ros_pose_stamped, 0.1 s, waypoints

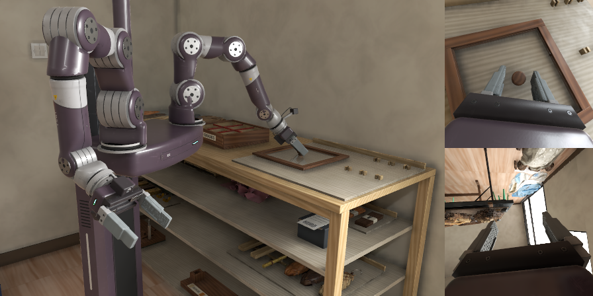R 294 -431 922, 86 -12 -50, 13 99 -2, 94. L 414 490 881, 61 36 -71, 52 -86 1, 54. Base. Camera 705 -1042 1277, -37 90 -25, 92 38 1
right_pose: {position: {x: 0.2945, y: -0.4306, z: 0.9222}, orientation: {x: 0.052, y: 0.864, z: -0.040, w: 0.500}}
right_gripper: {position: 0.0940}
left_pose: {position: {x: 0.4136, y: 0.4904, z: 0.8813}, orientation: {x: -0.890, y: -0.249, z: -0.369, w: 0.100}}
left_gripper: {position: 0.0542}
base: {forward: 0.0000, left: 0.0000, turn_left: 0.000}

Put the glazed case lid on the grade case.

right_pose: {position: {x: 0.2937, y: -0.4297, z: 0.9228}, orientation: {x: 0.052, y: 0.864, z: -0.041, w: 0.500}}
left_gripper: {position: 0.0142}
base: {forward: 0.0000, left: -0.0001, turn_left: 0.001}
